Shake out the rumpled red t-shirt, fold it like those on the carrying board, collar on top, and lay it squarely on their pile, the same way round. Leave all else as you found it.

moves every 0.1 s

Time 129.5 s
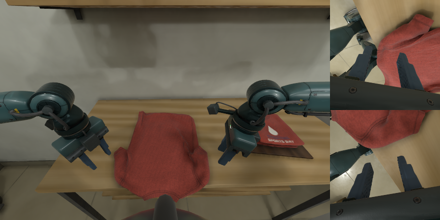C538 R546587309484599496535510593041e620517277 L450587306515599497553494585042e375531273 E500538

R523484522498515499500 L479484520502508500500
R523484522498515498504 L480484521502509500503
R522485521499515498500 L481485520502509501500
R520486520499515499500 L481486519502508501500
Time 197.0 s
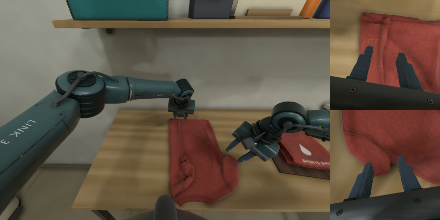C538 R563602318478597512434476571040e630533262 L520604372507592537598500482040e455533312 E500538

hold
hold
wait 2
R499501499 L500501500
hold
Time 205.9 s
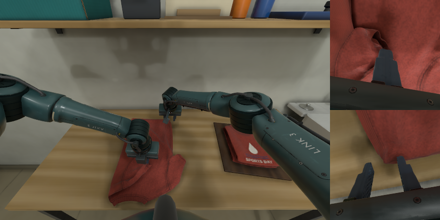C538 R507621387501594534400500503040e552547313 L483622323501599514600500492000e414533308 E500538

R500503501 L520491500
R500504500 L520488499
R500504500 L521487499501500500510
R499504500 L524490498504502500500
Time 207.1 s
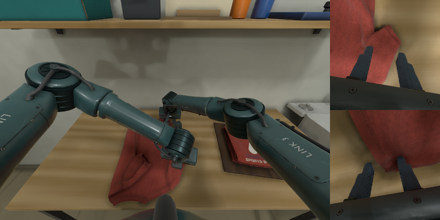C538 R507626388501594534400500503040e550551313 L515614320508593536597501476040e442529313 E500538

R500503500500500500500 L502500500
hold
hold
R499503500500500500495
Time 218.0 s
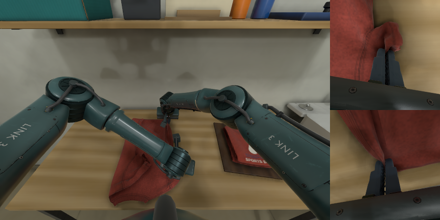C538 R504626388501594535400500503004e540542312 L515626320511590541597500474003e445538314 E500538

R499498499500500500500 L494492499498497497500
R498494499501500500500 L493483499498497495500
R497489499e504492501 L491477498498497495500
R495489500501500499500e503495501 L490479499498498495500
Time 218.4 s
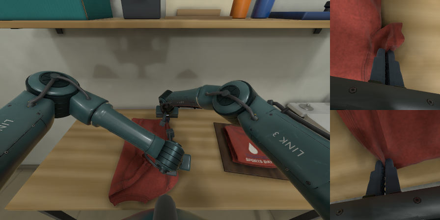C538 R503623387501593536400500503004e541539312 L511619319515591539597493479003e438534313 E500538

R495491501502499499500e500496499 L490482500498498496500
R493492500e501497500 L488484500498498496500
R492492500501500500500 L487486499499498495500
R491494500502500501500 L486488499499498495500
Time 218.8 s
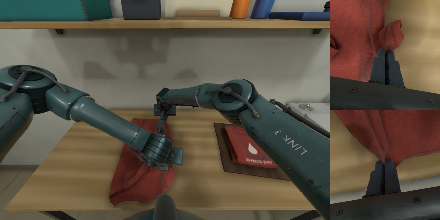C538 R500620388501593538400500502004e541538312 L506612319521590538597485482003e428530312 E500538

R490495500 L484490499498497496500
R491494500502500500500e496501498 L483491499498497496500e473493493
R490495500e497503499 L481493499498498495500e473494490
R489497499501499500500e497504499 L479494499498498495500
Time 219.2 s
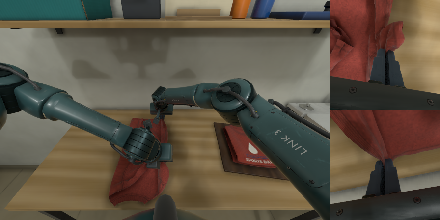C538 R496617387501592540400500502004e540538312 L498608318525590536597478486003e417528308 E500538

R489497500502499500500e494503500 L478495500498498496500
R489497500e492503498 L478497500498498496500
R489499500502500500500 L479499499498498495500
R489500500 L480500499498498495500
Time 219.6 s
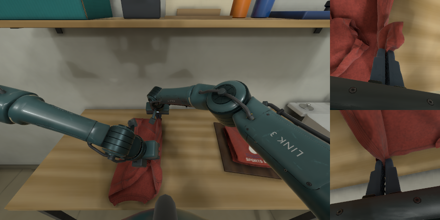C538 R491616387501590543400500501004e537539311 L489607318530589534595472489003e404527302 E500538

R489501500502500500500 L481503499498498495500
R490503500502499500500e496510498 L482506499498498494500
R491505500502499500500e497512499 L482509499498498494500
R492505500502500500500e496510498 L484510500498498494500
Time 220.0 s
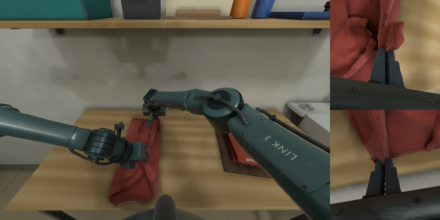C538 R487618387500589545400500500004e534542310 L481610318537587533593464493003e392531295 E500538

R491506500502500500500e494509496 L485511499497497494500
R492508500502499500500e493510497 L486513499497497494500
R494511500502499500500e495512497 L487515499497498494500
R495510500503500500500e497510498 L490515499497498493500
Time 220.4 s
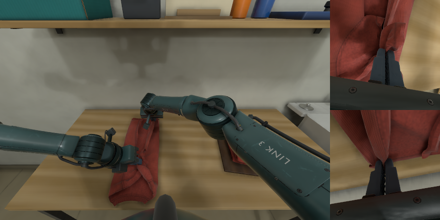C538 R484621387500588547400500500004e532547309 L476615318542585531590456498003e385536288 E500538

R496508500503500500500 L493512500497498493500
R498505500
L499502500499499499500
hold
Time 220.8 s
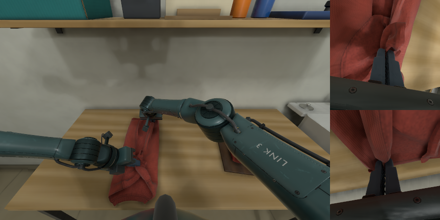C538 R483623387500587550400500500004e531549308 L474618317547583529587451501003e382538284 E500538

hold
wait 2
R502500500 L500501500500501499500
R504501500 L500502500
R505502501e508503502 L500503500
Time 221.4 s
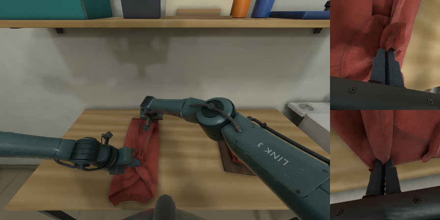C538 R484623387500587550400500500004e532548309 L474618317548583529587450500003e382538284 E500538

R504502500500500501505e510504502 L500504501501500500510
L499503501501500500506
R500500501501500500511 L498501500500500499510
R497500500 L497501500
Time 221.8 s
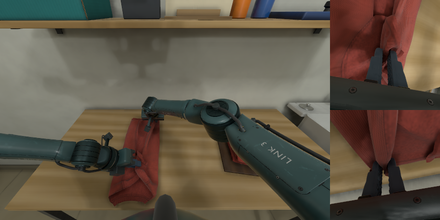C538 R485624388500587550400500500015e534550309 L473619317548583529586450500015e382539284 E500538

R496500500500500500508 L496501500500500500509
R495499500 L495501500e496504494
R495500500 L494500500e494504492
R493500499 L492500500e494503491
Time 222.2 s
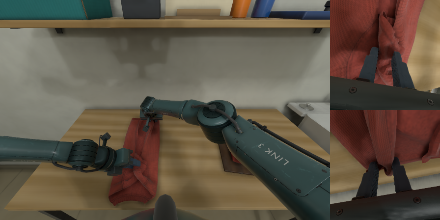C538 R483623388500587550400500500023e532550309 L471619318548583529586450500024e380540282 E500538

R491499500 L490500500e493503489
R488499500 L487500500
R487499500 L484501500
R489498500 L485500501
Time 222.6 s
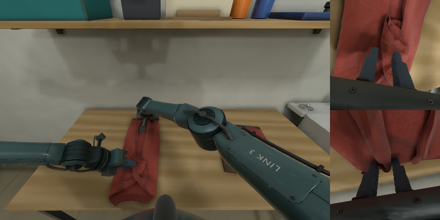C538 R479624387500587550400500500023e525553305 L466620318548583529586450500024e376541276 E500538

R493497500 L487499502
R497492498e506497504 L490493502e493500488
R499484496 L491486503
R501473495 L492478504
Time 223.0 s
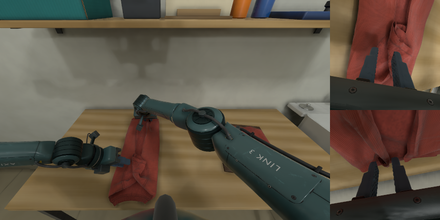C538 R477619387500587550400500500023e526552306 L461617319548583529586450500024e374539271 E500538

R502468492 L494473506
R502472492 L496475505
R502480494 L497481503
R501490497 L498490502
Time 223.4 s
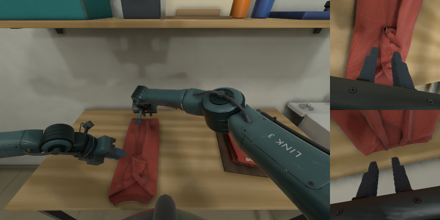C538 R477608384500586550400500500023e534542310 L459606321548583530586450500024e372536267 E500538

R500497499
hold
hold
L503502499498505505500
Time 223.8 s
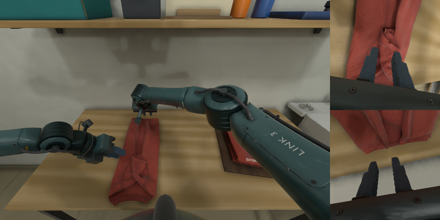C538 R477607383500587550400500500023e534541310 L459606321548583529587450500024e372536267 E500538

L506504499497509509503
L510505499497511511500
L512506499497511512500
L513506499497511512500e523488533
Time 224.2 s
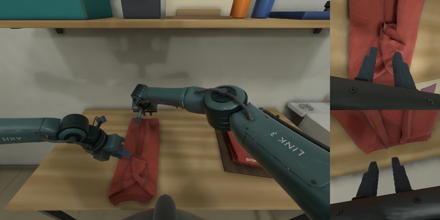C538 R477607383500587550400500500023e534541310 L463608320537591518593465487027e378533278 E500538

L515507499497511511500e526488533
L515507499497511511500
L515508499497511511503
L515507499497511511500
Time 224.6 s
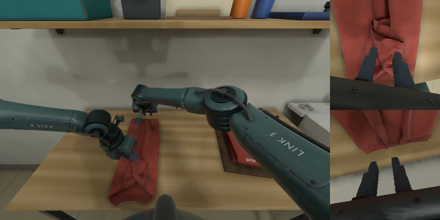C538 R477608383500587550400500500023e534541310 L470612320524597509594480473030e389529291 E500538

L515507499497512511504
L513506500497511511500
L511505500497511511500
L509504500498511511500
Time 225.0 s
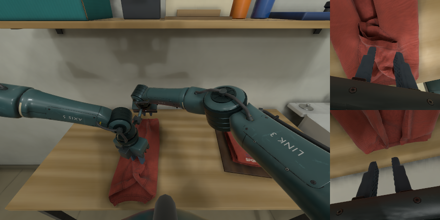C538 R477608383500587550400500500023e534541310 L475614320508600502590493457031e402527301 E500538

L507503500498510511500
L504501500498507507500
hold
L499500500
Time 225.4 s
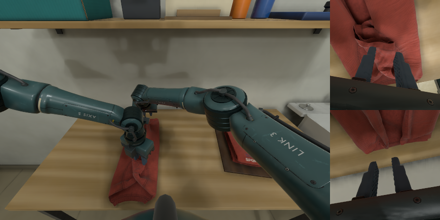C538 R477608383500587550400500500023e534541310 L477615320500600499587500450031e410526305 E500538

hold
hold
hold
L502504499500500500503
L503508498
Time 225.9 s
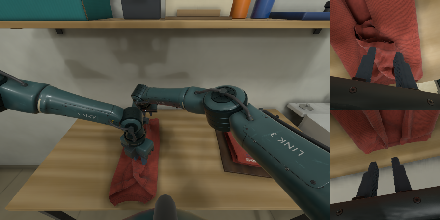C538 R477607383500587550400500500023e534541310 L477615319500600499587500450032e410527305 E500538

L504511498501499500500
L504511498
L504510498
L503509498500500500495
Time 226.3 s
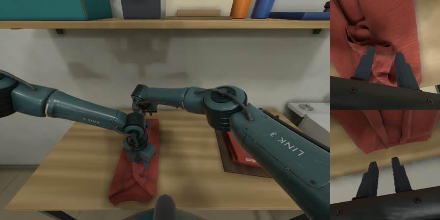C538 R477608383500587550400500500023e534541310 L478619319500600500587500451034e412529307 E500538

L501506499
L499502500500500500493
L498499501
L498499501500500500493
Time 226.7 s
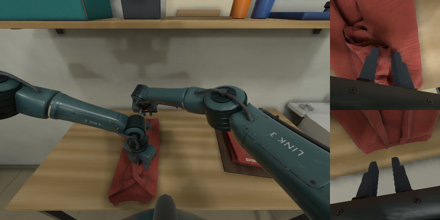C538 R477608383500587550400500500023e534541310 L478621318500600500587500451023e412530307 E500538

L498500501
L498500501500500500495
L498500501
L498500501e502497500
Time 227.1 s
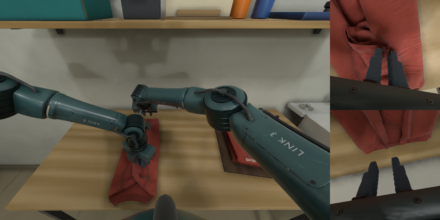C538 R477608383500587550400500500023e534541310 L478621319500600500587500451011e412530306 E500538

hold
hold
hold
L500499500500500500494
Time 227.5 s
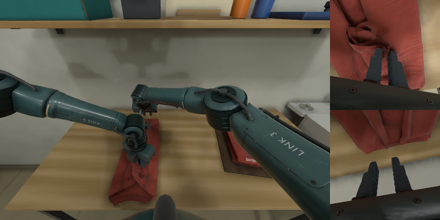C538 R477607383500587550400500500023e534541310 L477621319500600500587500451011e412529307 E500538

L500499500500500500494
hold
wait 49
L498498500
L496494500
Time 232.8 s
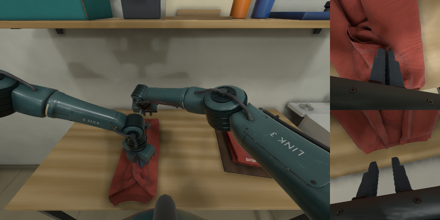C538 R477607383500587550400500500023e534541310 L477621319500600500587500451003e412529306 E500538

L494491500
L494490499
L494492499
L495493499
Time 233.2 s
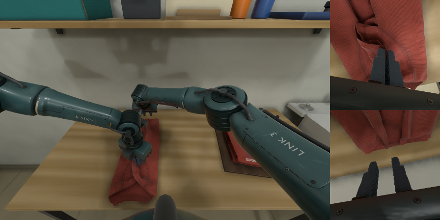C538 R477607383500587550400500500023e534541310 L475617319500600500587500451003e408527304 E500538

hold
hold
hold
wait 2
L497500500500501502500
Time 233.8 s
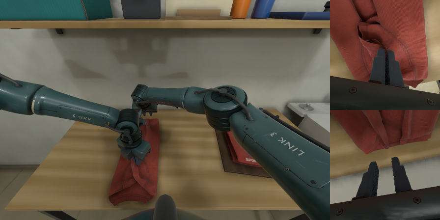C538 R477607383500587550400500500023e534541310 L474616319500600500587500451003e408526304 E500538

L494501500500501503500
L490503500500500504500
L487504500500500504500
L484505499500500504500
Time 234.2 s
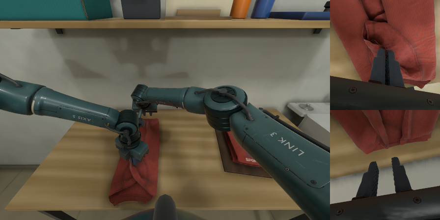C538 R477607383500587550400500500023e534541310 L470617319495600500587505450003e408526304 E500538

L482505499500500504500
L482505499500500504500
L483505499500500504500
L485504499499500504500
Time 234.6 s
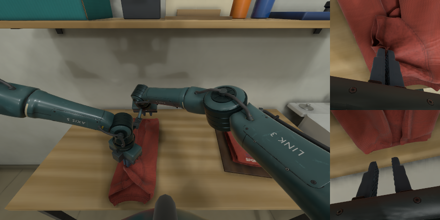C538 R477607383500587550400500500023e534541310 L462619318489599500586510450003e405526302 E500538

L488503500499500503505
L492502500500500502500
L495502500500500501508
L496502501
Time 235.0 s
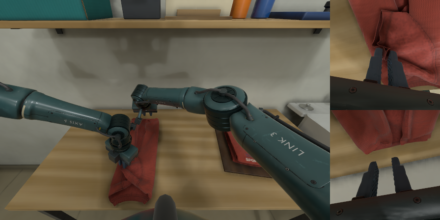C538 R477607383500587550400500500023e534541310 L458620318486599500586512450015e403526302 E500538

L496502501500500500507
L496501501
L495500501
L493500502
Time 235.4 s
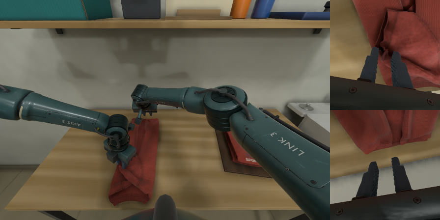C538 R477607383500587550400500500023e534541310 L456621319486599500586512450022e402527301 E500538

L490500503
L486500504e487507492
L484500504e484508490
L486500504
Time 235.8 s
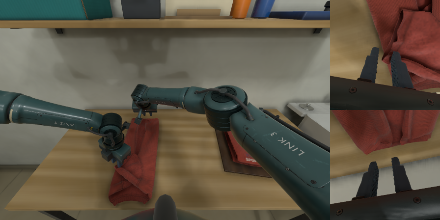C538 R477607383500587550400500500023e534541310 L451621320486599500586512450022e397528298 E500538

L488499505500500500503
L492494507
L495489509500500500505
L497482511
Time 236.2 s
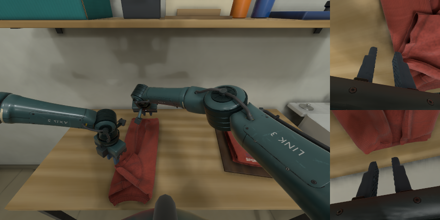C538 R477607383500587550400500500023e534541310 L447619323486599500586512450027e394527295 E500538

L497478511500500500503
L498480509
L498486507
L499492504
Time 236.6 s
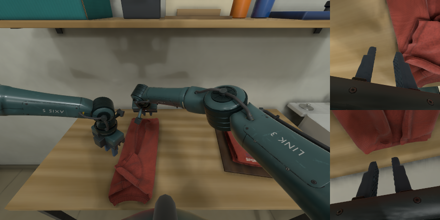C538 R477607383500587550400500500023e534541310 L446610327486599500586512450030e393524294 E500538

hold
hold
hold
R500500500498506504500 L500500501501500498500
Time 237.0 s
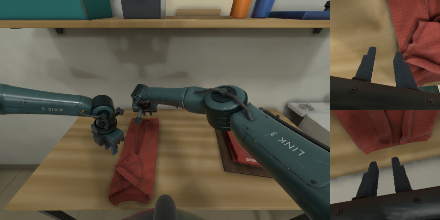C538 R477607383500587550400499501023e534541310 L446609328486599500586512450030e393524294 E500538

R501501500497512507500 L500500502502501496500
R502502500497515509500 L498500504503501495500
R501502500497515509503 L496501505503500495500
R502502501496515509500 L494500507503500495500
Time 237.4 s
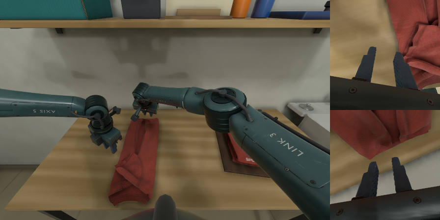C538 R478608384499589546403487523026e534542310 L445609329493600504586508450030e390525291 E500538

R502502501496515509500 L493500508503500495503
R502502501496515509500 L492500510503500495500
R502502501497515509500 L491500511503501495500
R502502501497515509500 L491499512503501495500
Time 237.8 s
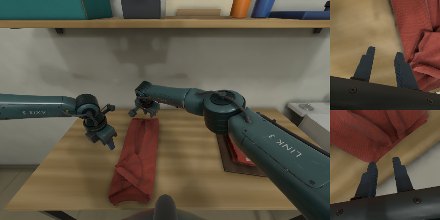C538 R479609384496591541414476544026e534544310 L441609334501600508586503449033e385527286 E500538

R503502501497515509500 L490499512502500495500
R504503501496515509503 L490499513502500495500
R503503501496515510500 L490499514503501495500
R503503502497515509500 L490499514503501495500e495502494
